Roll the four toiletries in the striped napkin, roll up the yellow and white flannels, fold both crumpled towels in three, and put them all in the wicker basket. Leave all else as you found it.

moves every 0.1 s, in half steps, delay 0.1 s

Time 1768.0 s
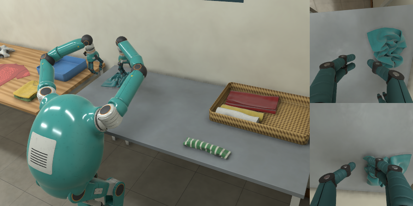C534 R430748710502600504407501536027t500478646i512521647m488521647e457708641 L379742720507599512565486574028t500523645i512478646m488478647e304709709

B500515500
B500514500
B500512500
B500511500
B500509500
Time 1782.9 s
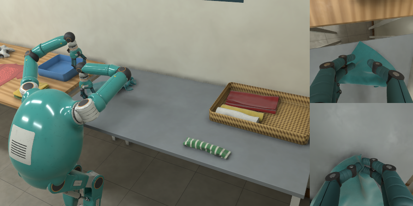C534 R365777684500600501400500508000t500493642i512508644m488508645e436720655 L348742739507599512566486574028t500523645i512478646m488478647e273709728

R539502442497474499500
R544500447499474498500
R548500451500474500500e548496454
R549500455500476500500
R540500465499480498500
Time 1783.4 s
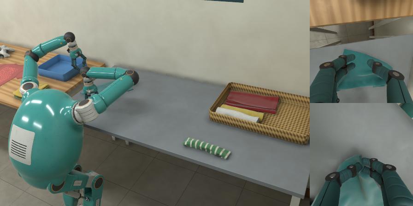C534 R376777670499600501401499483000t500493642i512508644m488507644e449721643 L348742739507599512566486574028t500523645i512478646m488478647e273709728

R530502475497486499500
R516502487498492501500
R504500495
R499500498499500498500
hold
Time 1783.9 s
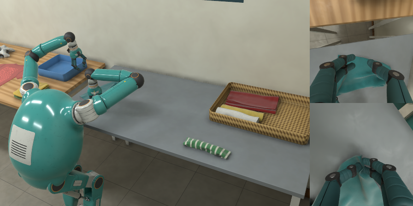C534 R381777665499600500403499475000t500493642i512508645m488507644e452721639 L348742739507599512566486574028t500523645i512478646m488478647e273709728

hold
L499512489498502501500
L498526476496502502500
L498542462496504502500
L497552452495504503500
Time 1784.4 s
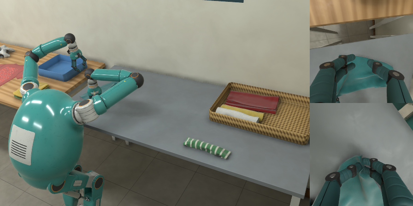C534 R381777665500600500403500475000t500493642i512508645m488507644e452721639 L348745735506599510566488574028t500523645i512478646m488478647e272711728

L494556447494506506500
L496558446493506504500
L496558447493506504500
L496558447493506504500e504510503
L496556447493506504500e505514504
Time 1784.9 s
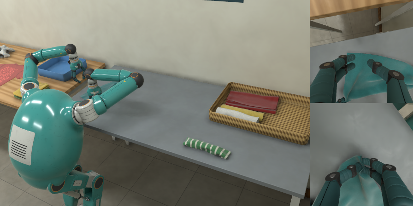C534 R381777665500600500403500475000t500493642i512508645m488507644e452721639 L346761721503600505571494571028t500523645i512478646m488478647e272716729

R500500500 L496554447493504504500e507516505
L497546456495504503500e506520506
L497532470496504502500e506512503
L499516485496502502500
L500506496
